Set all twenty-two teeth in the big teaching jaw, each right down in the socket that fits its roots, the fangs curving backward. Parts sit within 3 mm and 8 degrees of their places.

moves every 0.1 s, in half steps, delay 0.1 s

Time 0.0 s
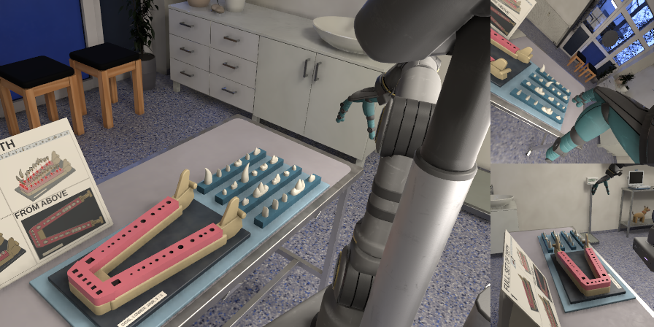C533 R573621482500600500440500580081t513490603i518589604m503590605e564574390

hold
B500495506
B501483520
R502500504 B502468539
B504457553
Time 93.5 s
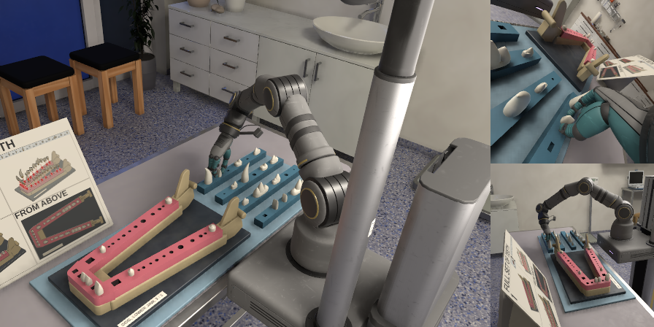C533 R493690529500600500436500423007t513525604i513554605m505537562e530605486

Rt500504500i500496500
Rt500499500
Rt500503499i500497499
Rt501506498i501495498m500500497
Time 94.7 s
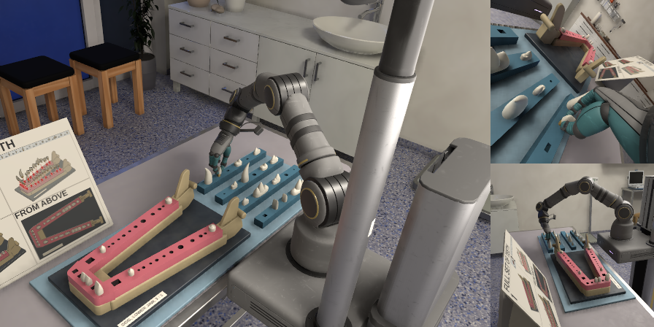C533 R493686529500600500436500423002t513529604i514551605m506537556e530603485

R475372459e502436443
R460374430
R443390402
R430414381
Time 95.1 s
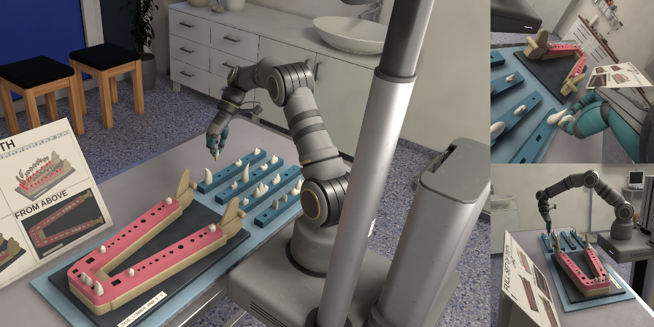C533 R489667523500600501436501423002t513529604i514551605m506537555e531593477

R423438368
R418458360
R417474356
R417486354
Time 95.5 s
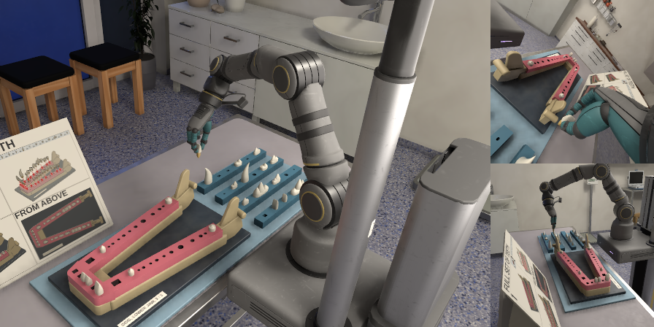C533 R477654503500600501436501423002t513529604i514551605m506537555e532583463

R415494355
R415502355
R415510355
R417516354
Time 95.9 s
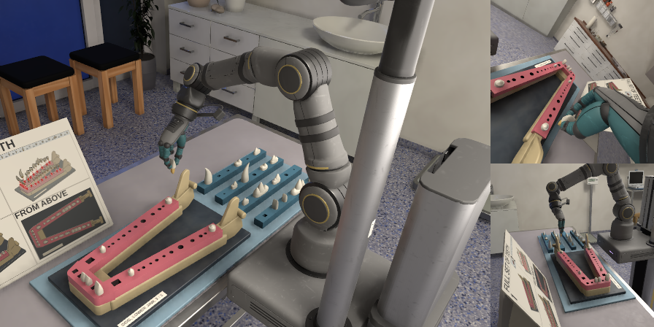C533 R463653479500600501436501423002t513529604i514551605m506537555e533579453

R417520356
R417524356
R417528356
R416534359498500502500t502507498m500500499
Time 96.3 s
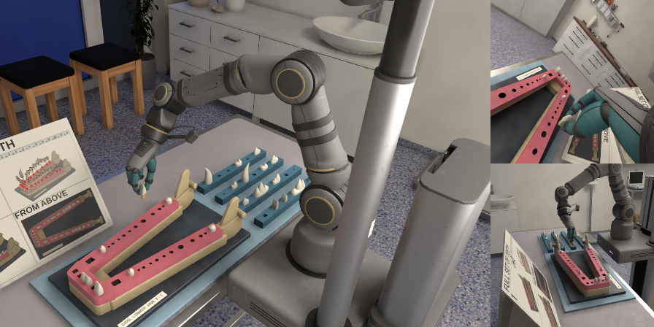C533 R449656455501600501436501423002t513529604i514551605m506537555e529579448

R418538358
R418542362
R423546368e430538468
R433546387
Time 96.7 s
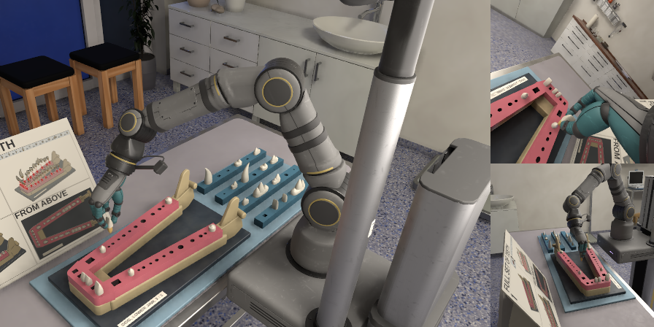C533 R435662431501600500436501423002t514529604i514551605m506537554e520583445

R450546415
R468536447
hold
R493508493
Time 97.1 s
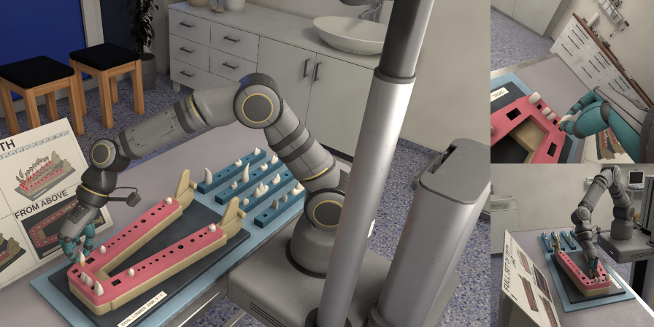C533 R425670414500600500436500423002t514529604i514551605m506537554e510590440

hold
hold
hold
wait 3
R502498504
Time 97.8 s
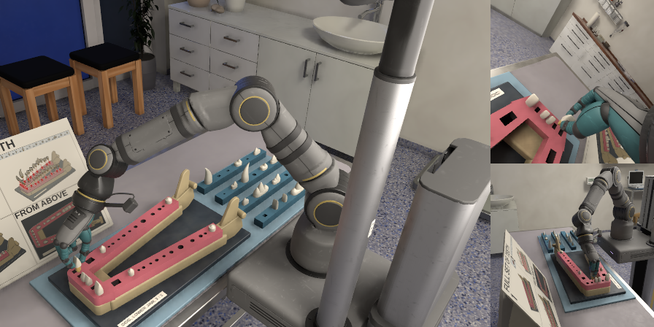C533 R425671414500600500436500423002t514529604i514551605m506537554e509590440

hold
hold
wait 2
R502502504
R503508506
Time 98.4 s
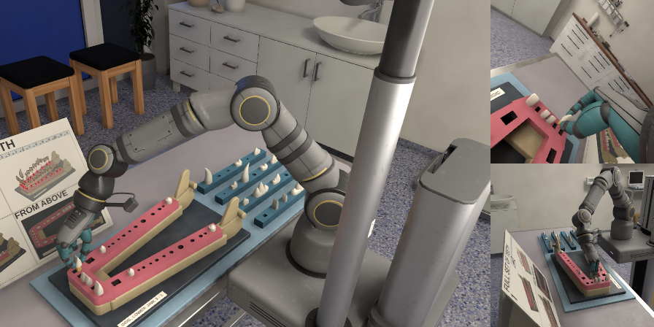C533 R425671414500600500436500423002t514529604i514551605m506537554e510590440

R503512506
R502514504
R500514504
R500514502
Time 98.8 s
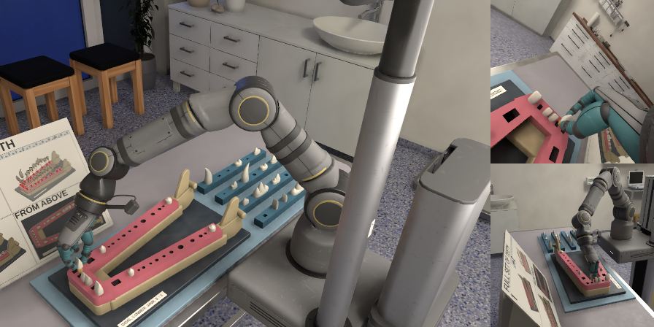C533 R425673414500600500436500423002t514529604i514551605m506537554e509590441

R500514502
R502512502
R502512502500498500500
R502512502
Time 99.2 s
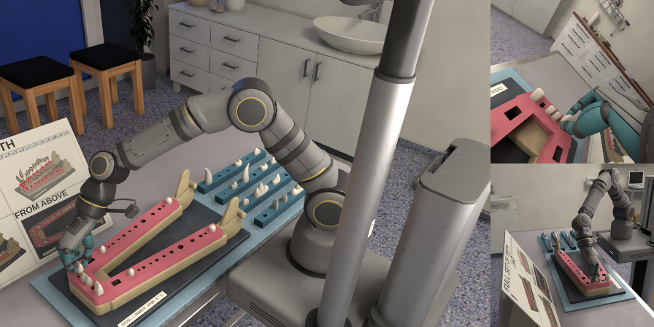C533 R425675414500600500436500423002t514529604i514551605m506537554e508591441

R500514502t500506498
R500516502
R500514502
hold
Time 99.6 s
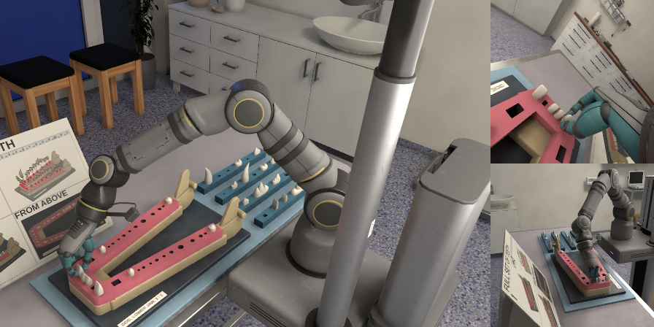C533 R425678414500600500437500423002t513529604i514551605m506537554e507592442

hold
hold
R502498502t500505499i500494499
R502496502t500502500i500498500
Rt500499500i501500500
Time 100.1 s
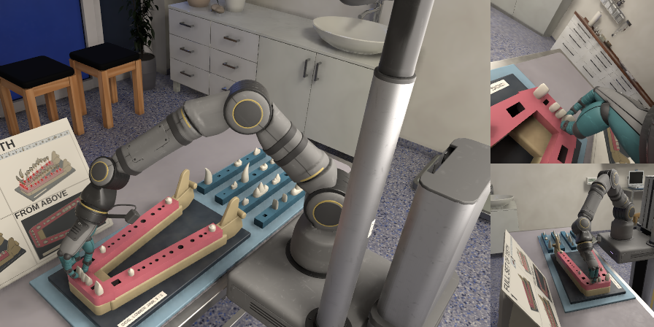C533 R425679414500600500437500423002t513529604i513551605m506537554e507592442

Rt500499500i500501500
R500496504t500498499i500501499
R500492502t500498500i500502500
R500476502t500495500i500505500
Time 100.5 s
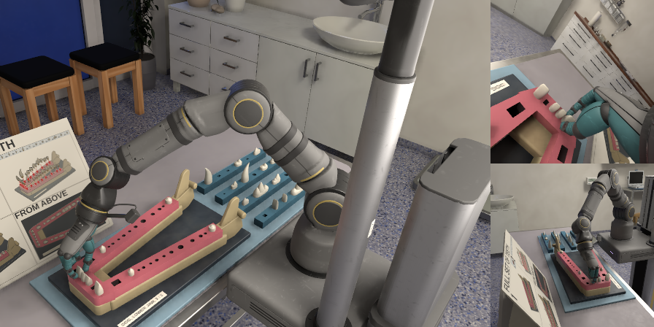C533 R425678414500600500437500423005t513528604i513553605m506537554e507592442

R503458506t500494500i500505500m500500502
R514448533t500495500i499503500m500500505
R529448565m500499506
R548460603m500500505
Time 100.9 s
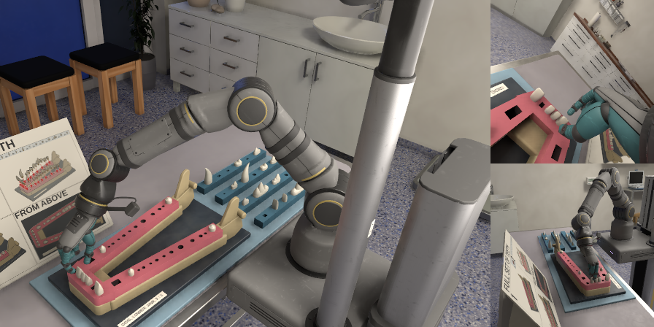C533 R425673415500600500437500423012t513522604i513557605m506537556e509590442

R565474628m500500504
R580488640m500500502
R591496645e556472530
R599502642
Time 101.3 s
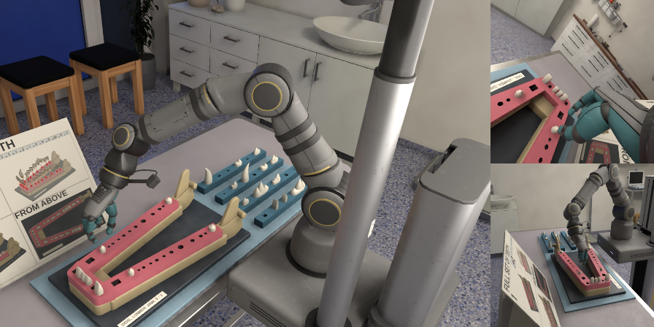C533 R435668434500600500436500423013t513521604i513558605m506536562e518585447

R606504635m500500501
R613508628
R621510623
R628512616
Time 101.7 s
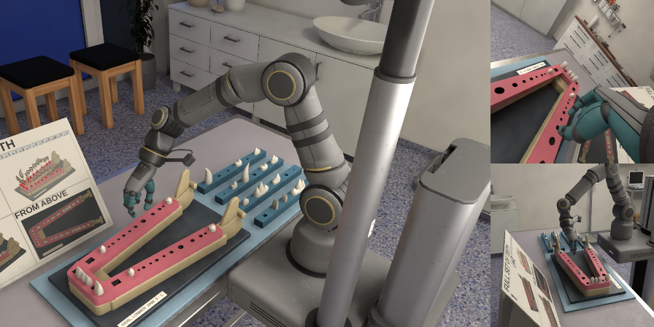C533 R451668456499600500436499423013t513521604i513558605m506536562e527581451

R633512610500502498500
R638514601
R642514595
R647516588
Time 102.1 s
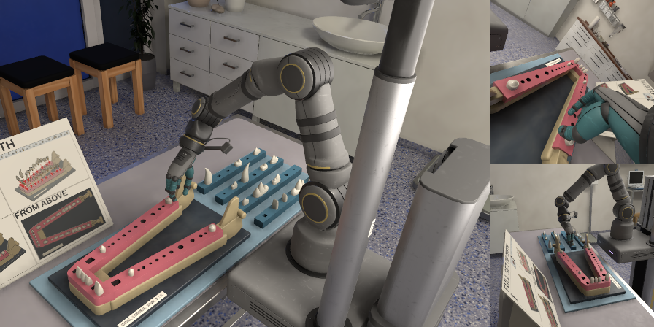C533 R473670474499600500436499423013t513521604i513558605m506536562e535578454

R650518582
R653520573
R656520567
R660522560
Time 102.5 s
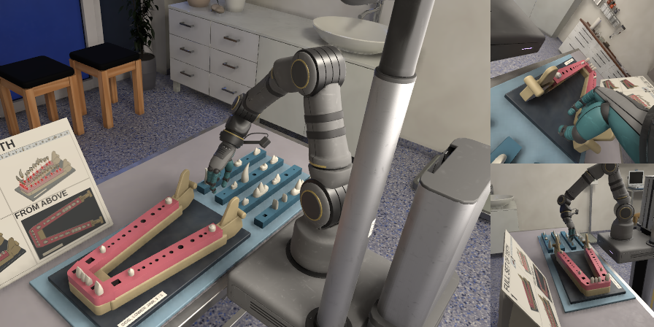C533 R497673488499600500436499423013t513521604i513558605m506536562e540578456

R661524556
R656526549
R648528542
R620528531
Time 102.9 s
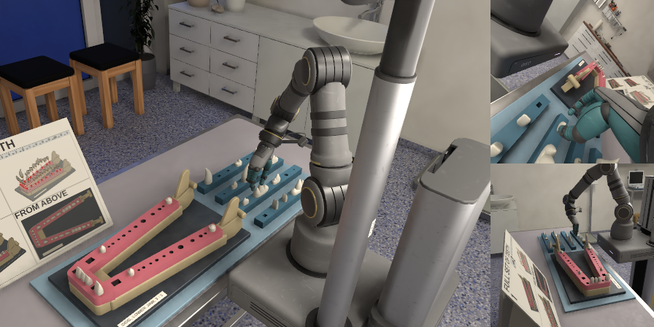C533 R523677497499600500436499423013t513521604i513558605m506536562e545579461

R591528522
R554520512
hold
hold
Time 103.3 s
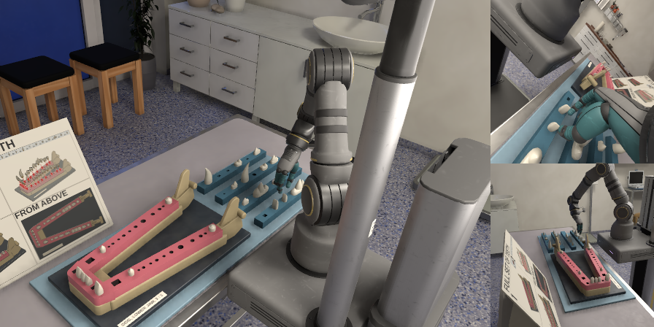C533 R540681501499600500436499423013t513521604i513558605m506536562e548581467

hold
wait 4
R498502500
hold
hold
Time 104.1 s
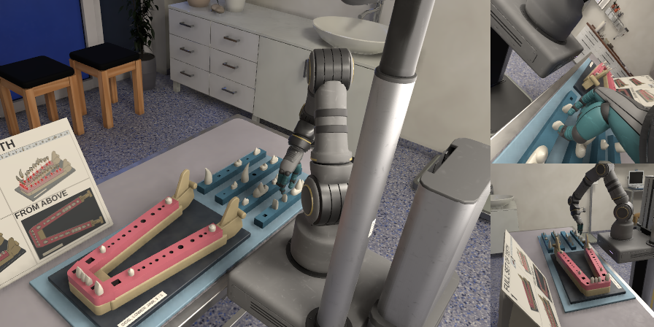C533 R541682501500600500436500423013t513521604i513558605m506536562e548582467

hold
R498516502
R496532502
R496542502e487516526
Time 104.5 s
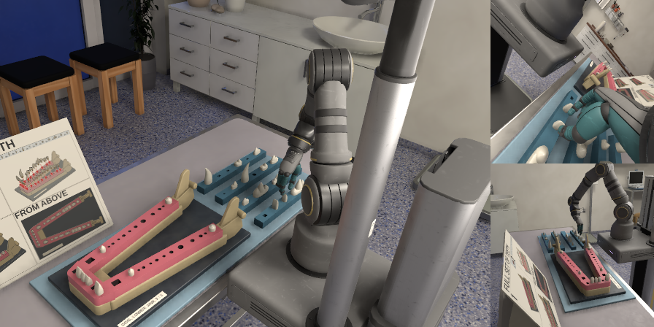C533 R541683501500600500436500423013t513521604i513558605m506536562e548582467

R496538500t500501500i500497500
R498528500502500500500t500504500i500495500
R498516500i500495500
Ri501495500
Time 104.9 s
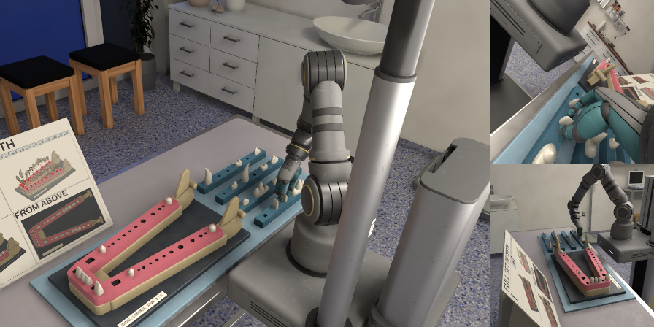C533 R540689501500600500436500423010t513523604i513555605m506536562e546585472

Rt500503500i501495500
R500502500i501495500
Rt499503500i500495500
Rt499500500i500498499
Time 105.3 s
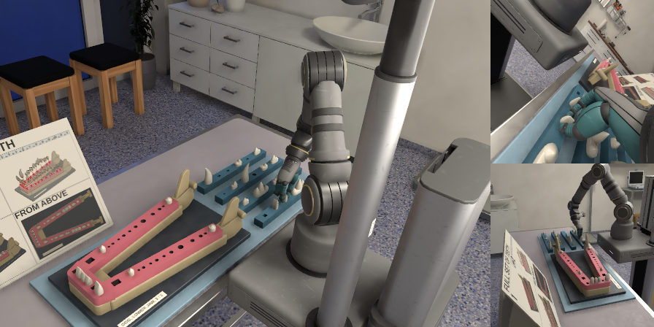C533 R540690501500600500436500423005t513526604i514550606m506536563e546585472

R500500502t500504499i500495498m500500498
Rt501506498i501493497m500500497
Rt501507498
Rm500500497
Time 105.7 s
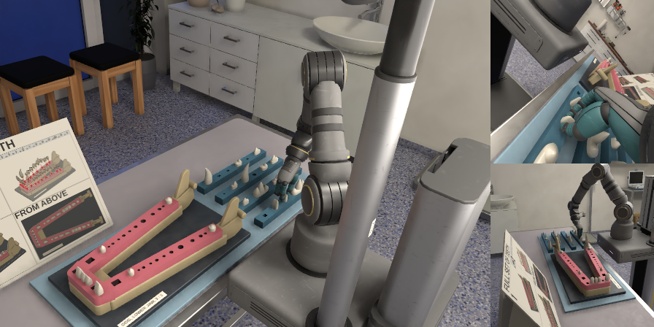C533 R540690501500600500436500423003t513527604i513549605m506536560e546585472

Rm500500497
R500490500
R500472500t501505499m500500497
R492448499
